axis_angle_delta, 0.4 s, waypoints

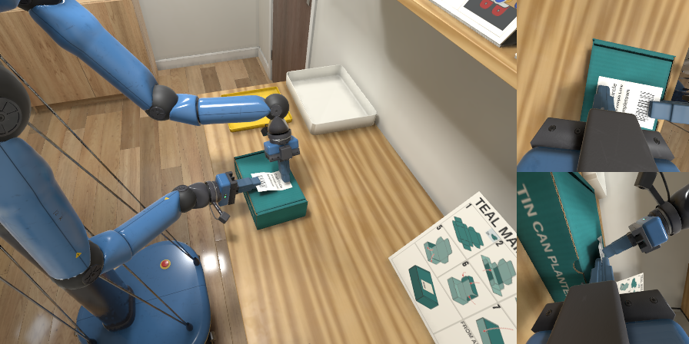R 484 -14 101, 98 13 -18, 18 2 98, 0. L 579 -18 98, 3 -40 -91, -100 -4 -1, 0. Base. Camera 323 -628 867, 18 64 -75, 96 -28 -2

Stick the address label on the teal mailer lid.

right position: -2.1 -0.3 0.6; rotation: -0.89 -0.41 0.19 0.2; gripper: 1.5
left position: 0.0 0.0 -0.4; rotation: 0.42 -0.77 0.49 0.2; gripper: 0.0
base: 0.0 0.0 0.0
